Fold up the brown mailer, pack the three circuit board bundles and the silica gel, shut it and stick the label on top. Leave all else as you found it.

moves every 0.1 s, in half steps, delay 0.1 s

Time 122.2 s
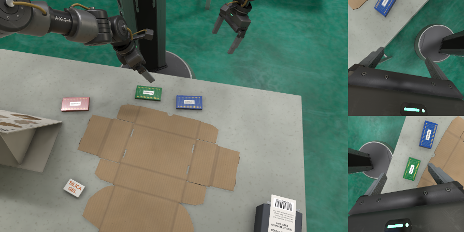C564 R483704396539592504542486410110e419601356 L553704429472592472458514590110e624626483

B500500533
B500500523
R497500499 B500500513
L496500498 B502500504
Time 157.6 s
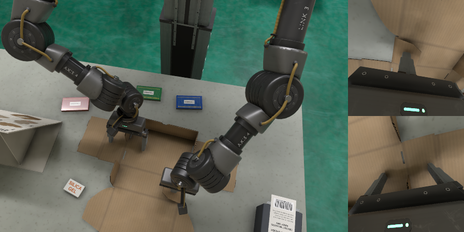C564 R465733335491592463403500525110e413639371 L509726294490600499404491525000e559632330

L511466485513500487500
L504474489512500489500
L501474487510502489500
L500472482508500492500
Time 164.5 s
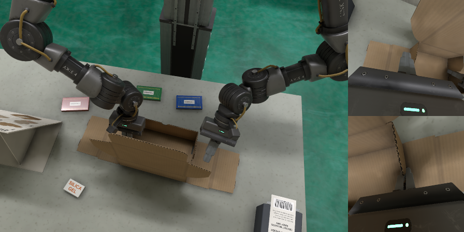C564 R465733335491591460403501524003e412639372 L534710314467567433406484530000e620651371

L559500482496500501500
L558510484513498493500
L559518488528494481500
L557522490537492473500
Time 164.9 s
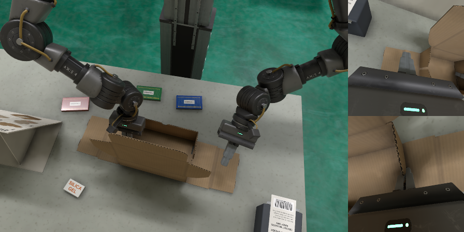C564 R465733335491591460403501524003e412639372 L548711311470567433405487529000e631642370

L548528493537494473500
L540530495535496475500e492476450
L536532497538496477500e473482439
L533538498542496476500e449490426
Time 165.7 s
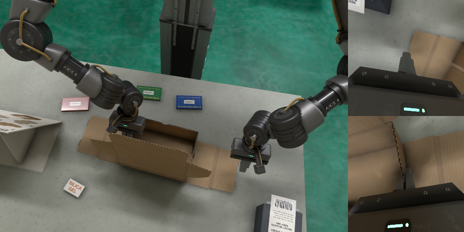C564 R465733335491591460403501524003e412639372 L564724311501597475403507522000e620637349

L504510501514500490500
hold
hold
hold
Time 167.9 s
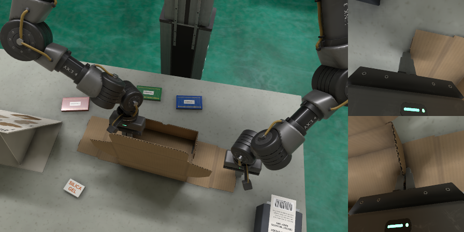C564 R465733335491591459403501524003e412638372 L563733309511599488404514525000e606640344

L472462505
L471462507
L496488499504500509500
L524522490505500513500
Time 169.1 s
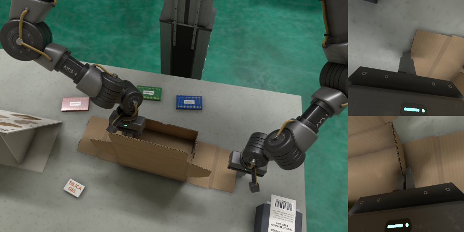C564 R465733335491591459403501524003e412638372 L563734309496600492403498525000e613639347

L467460510506500527500e534482506
R500524502 L457456516502500526500
L441464520501502522500
L429478523503502520500
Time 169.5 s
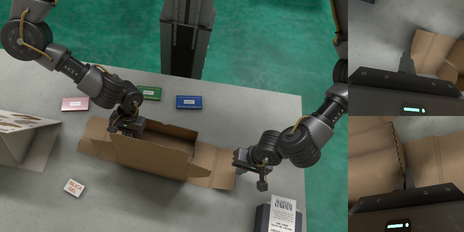C564 R465733335490591459403500524003e412638372 L560726310481598494404483524000e619636348

L446494515
hold
hold
hold
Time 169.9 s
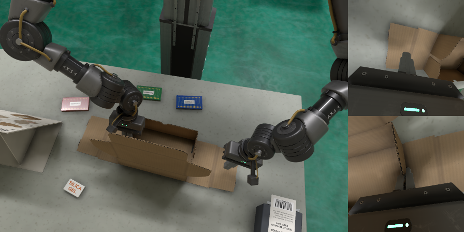C564 R465733335491591459403501524003e412638372 L550722313473596495406475525000e618638349

hold
L535498490497498480500
L572496481492498459500
L573514477490500449500
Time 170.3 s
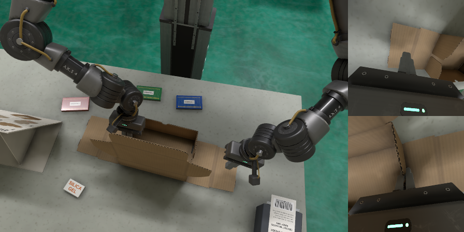C564 R465733335491591459403501524003e412638372 L554722313478597494405480524000e619637348

L555540481492500450500
L526556488496500468500
L504556493
L497542497
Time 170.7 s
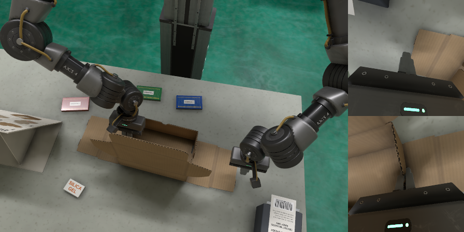C564 R465733335491591459403501524003e412638372 L565729310508599489404511524000e611638344

L497522497
L494512499
L492508500
L484504502
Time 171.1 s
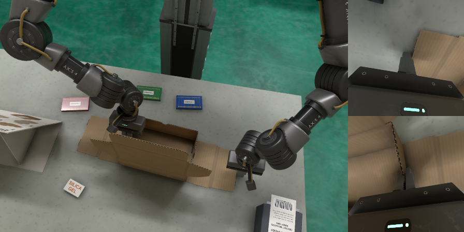C564 R465733335491591459403501524003e412638372 L565734310510599489404512524000e608640345

L476504504
L480502503
hold
L488498501
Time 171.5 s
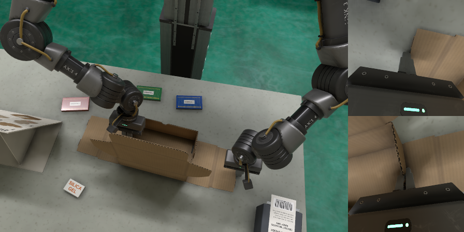C564 R465733335491591459403501524003e412638372 L563734310511599488404513524000e606641345

L487492499
L484484500
L482474502e502490489
L476462504
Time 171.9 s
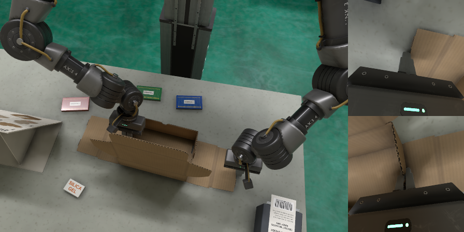C564 R465733335490591459403501524003e412638372 L563733310511599488404514524000e607641344

L474462504
L501488496502500508500
L528520489503500514500
L530540489503500514500
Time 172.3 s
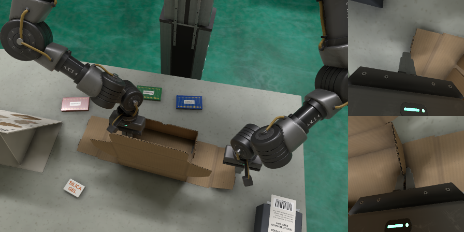C564 R465733335491591459403501524003e412638372 L562727310508599489404510525000e611638344

L513544495503500512500
L498532499502500508500
L492516500501500506500
L486502501501500506500
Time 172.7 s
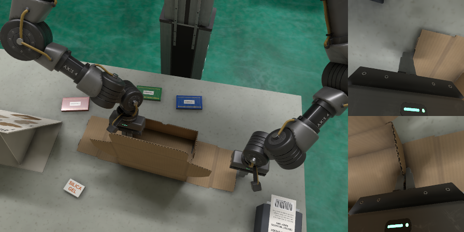C564 R465733335491591459403501524003e412638372 L565734310500600491403503525000e612639347

L484496502502500510500
L484484502506500517500
L484470502508500523500
L475460508506500525500
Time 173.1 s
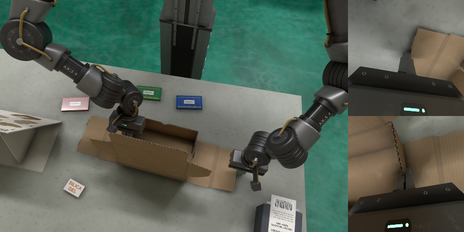C564 R465733335490591459403501524003e412638372 L562732310491599493403493524000e616638348

L464458515502500524500
L451466518501500522500
L439478519502500518500
L448492514
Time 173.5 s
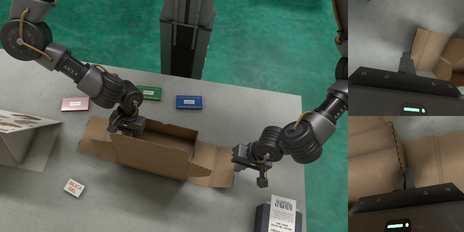C564 R465733335490591459403500524003e412638371 L558724312477597494405479524000e621636350

L478500503501500504500
hold
hold
hold
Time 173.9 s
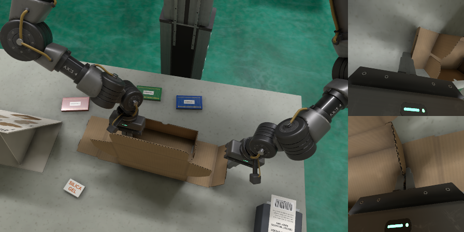C564 R465733335490591459403501524003e412638372 L551722314472596494406474524000e620638350

hold
hold
L486528501501498514500
L474550504500498527500
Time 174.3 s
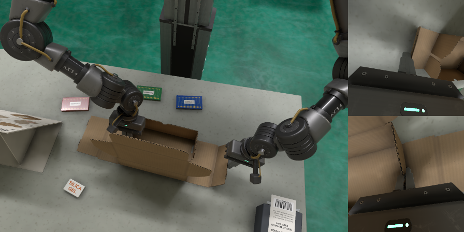C564 R465733335490591459403501524003e412638372 L552722314472596494406474524000e620638350

L475552506499498521500
L469556509498498511500e481526515
L462538511502500510500
L466484496503498514500
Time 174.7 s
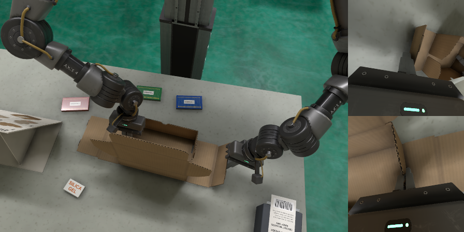C564 R465733335490591459403501524003e412638372 L547732316457590493411460523000e619642355

L470448503505500519500
L462440511506500523522
L454446513504500518500
L449456512503500512540
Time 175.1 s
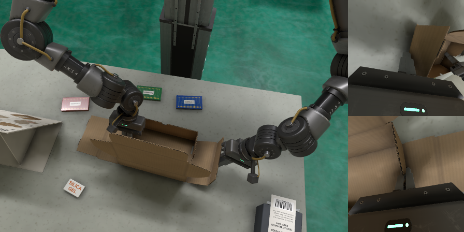C564 R465733335490591459403500524003e412638372 L541721317446584496417448521003e622640356

L449466512504500507534
L453476511502500501537
L453486509499500494500
L449496510497500488500
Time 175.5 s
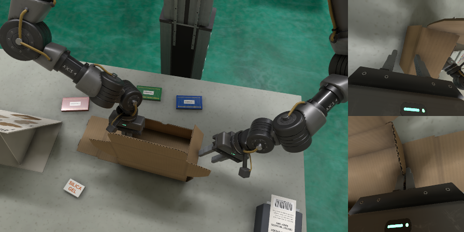C564 R465733335491591459403502524003e411638372 L531714319443582497419444520053e620641355

L445502509497500486500
L444508507496500484500
L456518506497502486500
L474526502497500486500
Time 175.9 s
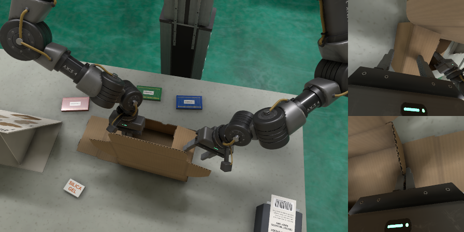C564 R465733335490591459403501524003e412638372 L519714322452587494414454522061e608645351

L488528501496500482500
L492522500494500477500
L494520499493500471500
L495520497493500469500
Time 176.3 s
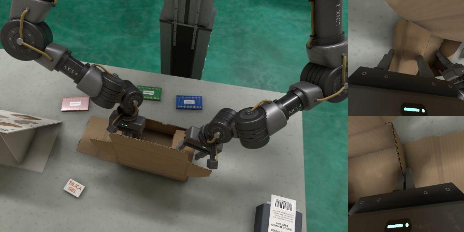C564 R465733335490591459403501524003e412638372 L517719323465593491408467523062e598647348

L497524497489500470500
L499524496485498473500e450504489
L501526498483498473500
L501526496484500477482
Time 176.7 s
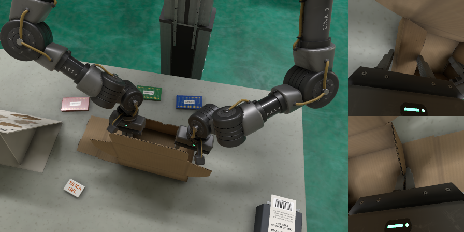C564 R465733335490591459403501524003e412638372 L516724322485597482404490524062e588648346

L502528491487500487500
L505526486485500497464
L513518485484498502500
L512508489483500506490
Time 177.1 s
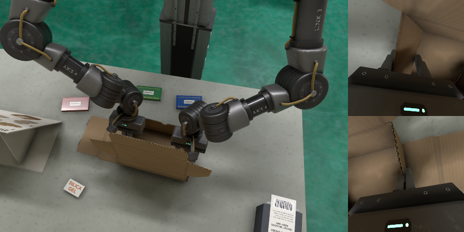C564 R465733335490591459403501524003e412638372 L517728321493596472403501525043e587649347

L509506494483500506490
L513504493482500504490
L514506490484500504490
L512506489487500505490
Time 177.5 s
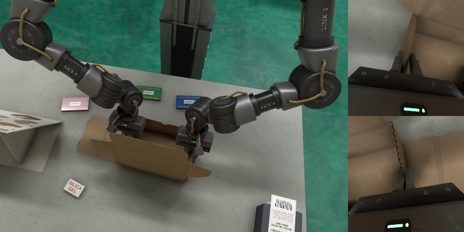C564 R465733335490591459403501524003e412639372 L520729320489591459403500525018e595646345

L510504489492498502500
L504502491498498500496
hold
hold
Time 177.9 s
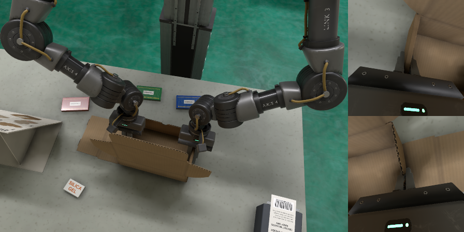C564 R465733335490591459403501524003e412639372 L521729320488588455403500525009e596645344

hold
L502502493
L502506493
L503516493
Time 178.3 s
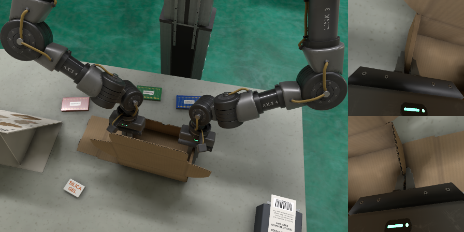C564 R465733335490591459403501524003e412639372 L521729320488588455403500525009e595645344

L503520493
L503514493
L503512493
L503518493
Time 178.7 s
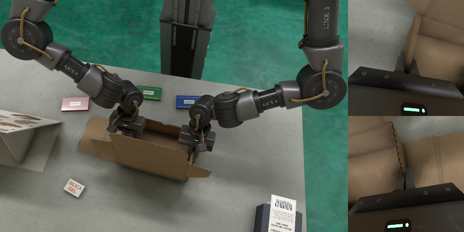C564 R465733335490591459403501524003e412639372 L521730319488588454403500525009e595645344

L503526493
L503534493
L503536493502500500500
L503540495
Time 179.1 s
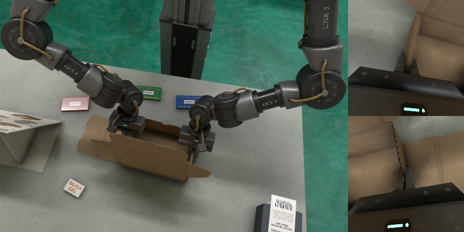C564 R465733335490591459403501524003e412638371 L521730319488588454403500525009e595645344

L503540495
hold
hold
R504512499503500497519 L503528493500498500495e490500494
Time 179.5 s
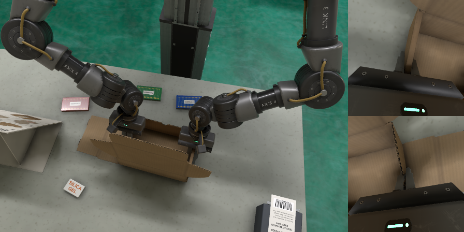C564 R465733335490590459403501525003e412639371 L521731319488588455403500525009e595645344

R507494496511500493500e497494495 L503520493498498500495
R506456492519498483500e471476492 L503518493498500500495
R502416489522498470500e440456498
R487406497514498462500e410448517
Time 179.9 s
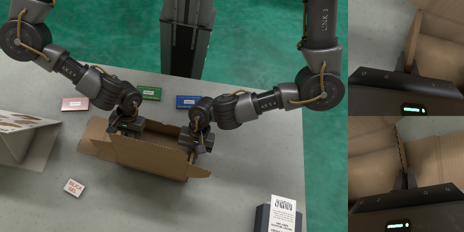C564 R466729334495593464403503524017e410637370 L521731319488589455403500525009e595645343

R476416504505498462478e401450534
R448450514508500482500e421458531
R419480523513500503500e445464519
R393498534519498518500e454466515
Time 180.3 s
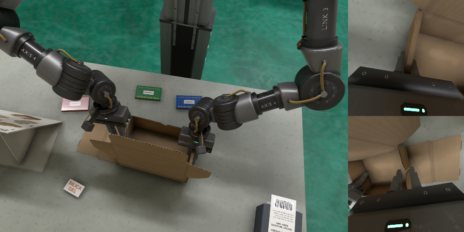C564 R460713336515595471405522524015e392627375 L521732319489589456403500525009e594645343

R377506537520498524500e459466516
R375530538520500524500e471478517
R385554536520500524500
R418566526518500523500
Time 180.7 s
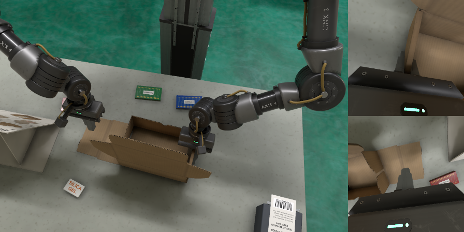C564 R435715343500599484403504525000e383620379 L521732319488589456403500525009e594644344

R450566514515500519500
R478542503
hold
hold
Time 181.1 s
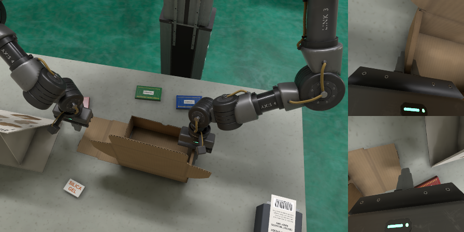C564 R422727347488599494404490525000e386624379 L521732319488589456403500525009e594645344

hold
hold
R501502498
R503502497
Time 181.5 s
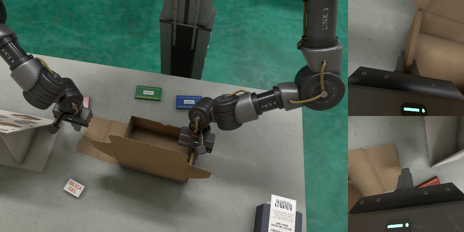C564 R422727347488599493404490525000e386624379 L521732319489589456403500525009e594645344

R503502497
hold
hold
R498526492503500503500
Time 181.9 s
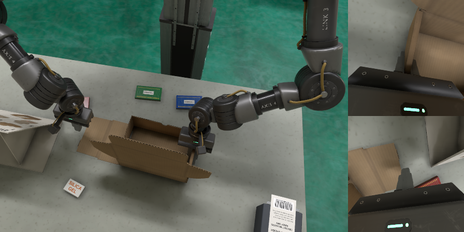C564 R422727347488599493404490525000e386625379 L521732319489589456403500525009e594645344

R497548486
R500542490502502501500
R501522494
R503508495
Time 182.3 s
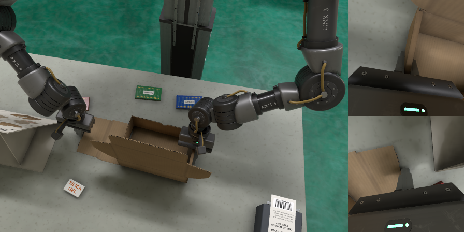C564 R422734346486599495404488525000e390628378 L521732319488589456403500525009e594645344

R507504496
R513504495
R519502493e511500487
R517502494
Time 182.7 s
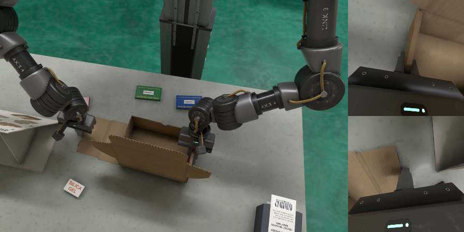C564 R423735346486599495404487526000e392629378 L521732319489589456403500525009e594644344

R513500493
R513498493
R511492495
R513480495
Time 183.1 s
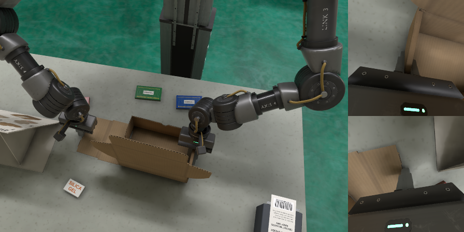C564 R424734345485599495404487525000e393629376 L522732319489589456403500525009e595645344

R515472494
R525462492
R525460492
R501486496498500492500
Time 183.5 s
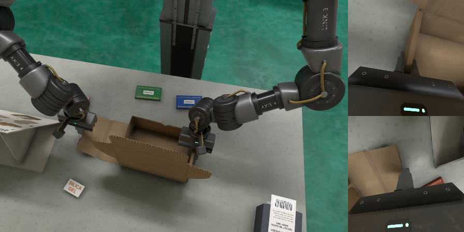C564 R426726345485599495404487525000e391625375 L522732319489589456403501525009e595645343

R474520504497500486500
R473540506497500486500
R488542501497500488500
R501532498498500492500
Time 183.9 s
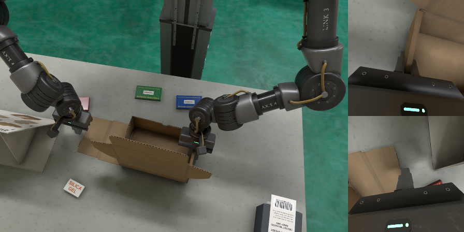C564 R422733346493600493403495525000e386627381 L522732319489589456403501525009e595645344

R505516497499500494500
R513504495498500492500
R515496492498500490500
R513484495496500484500e478486511
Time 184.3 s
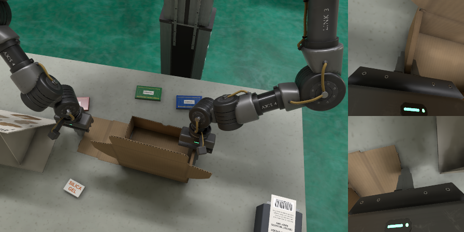C564 R424734345498600492403500525000e386628382 L522732319489589456403500525009e595645344

R519470493493500477500e464478523
R531458493490500476500e463478527
R543454492490500476500
R561462488491498478500
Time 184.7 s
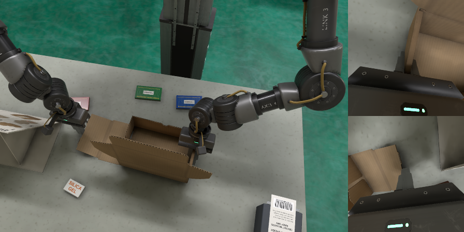C564 R426727345511598486405515526000e380624387 L522732319489589456403501525009e595645343

R570476483491498481500
R558492486 L494518499497498503500
R517500494
hold
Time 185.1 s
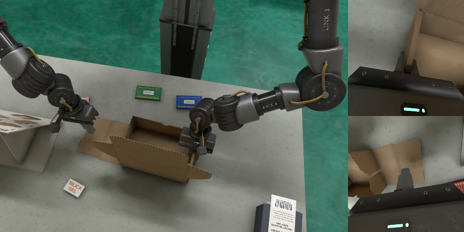C564 R436723343521596482406525524000e379624388 L522732319489589456403500525009e595645344

hold
L496518499
hold
R499500496
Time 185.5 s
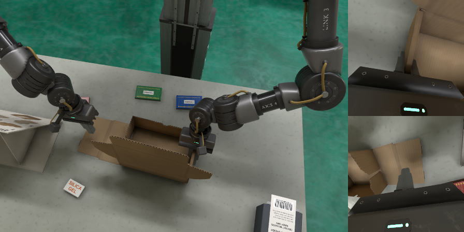C564 R436723343521596482406525524000e378624388 L522732319489589456403501525009e595645344

R497500497
hold
hold
hold
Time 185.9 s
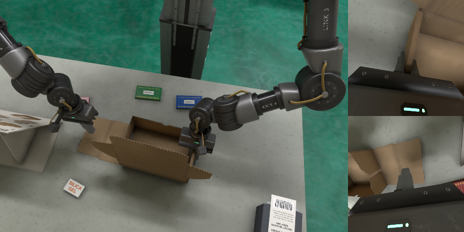C564 R436722343521596482406525524000e378624388 L522732319489589456403501525009e595645344

R465498506509500519500 L498518499
R431496514516500539500
R431514512518498549500e536494444
R447540509517498547500e559514439
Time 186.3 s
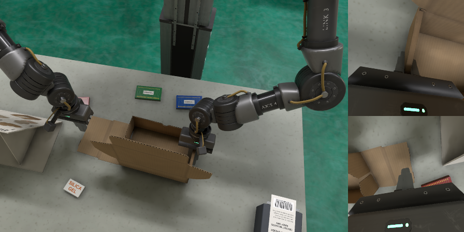C564 R427722345504599488403506525000e379622385 L522732319489589456403501525009e595645344

R473554500511500530500e554526460
R493556497
R501542498
R501522498
